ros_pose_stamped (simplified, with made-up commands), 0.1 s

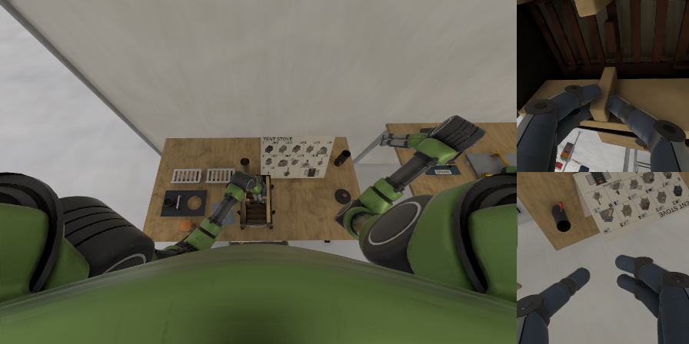R 481 -521 487, 51 30 -81, 5 93 37, 27, tips 0 -23 145, 12 22 147, -12 22 146. L 339 -26 191, -32 -31 -89, 93 -29 -23, 7, tips 0 12 144, 12 -11 146, -12 -13 147. Base. Head 0 66. Camera 93 -2 1070, 41 0 -91, 0 -100 0
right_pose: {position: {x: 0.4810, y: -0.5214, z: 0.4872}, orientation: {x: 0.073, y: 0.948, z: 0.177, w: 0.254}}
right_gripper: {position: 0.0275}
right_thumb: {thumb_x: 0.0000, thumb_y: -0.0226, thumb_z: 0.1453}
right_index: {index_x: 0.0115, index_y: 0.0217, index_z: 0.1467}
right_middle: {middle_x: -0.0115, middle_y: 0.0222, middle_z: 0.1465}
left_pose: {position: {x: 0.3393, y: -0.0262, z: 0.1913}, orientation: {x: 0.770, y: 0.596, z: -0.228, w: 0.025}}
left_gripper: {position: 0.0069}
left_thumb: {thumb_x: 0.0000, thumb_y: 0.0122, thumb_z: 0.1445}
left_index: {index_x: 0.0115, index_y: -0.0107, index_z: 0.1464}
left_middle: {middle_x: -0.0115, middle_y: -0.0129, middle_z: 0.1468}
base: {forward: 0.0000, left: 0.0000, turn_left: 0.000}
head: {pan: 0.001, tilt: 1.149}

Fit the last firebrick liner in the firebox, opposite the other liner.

right_pose: {position: {x: 0.4802, y: -0.5211, z: 0.4877}, orientation: {x: 0.072, y: 0.948, z: 0.176, w: 0.254}}
right_gripper: {position: 0.0273}
right_thumb: {thumb_x: 0.0000, thumb_y: -0.0227, thumb_z: 0.1453}
right_index: {index_x: 0.0115, index_y: 0.0216, index_z: 0.1467}
right_middle: {middle_x: -0.0115, middle_y: 0.0221, middle_z: 0.1464}
left_pose: {position: {x: 0.3391, y: -0.0321, z: 0.1698}, orientation: {x: 0.773, y: 0.591, z: -0.229, w: 0.029}}
left_gripper: {position: 0.0000}
left_thumb: {thumb_x: 0.0000, thumb_y: -0.0116, thumb_z: 0.1328}
left_index: {index_x: 0.0115, index_y: 0.0128, index_z: 0.1335}
left_middle: {middle_x: -0.0115, middle_y: 0.0164, middle_z: 0.1299}
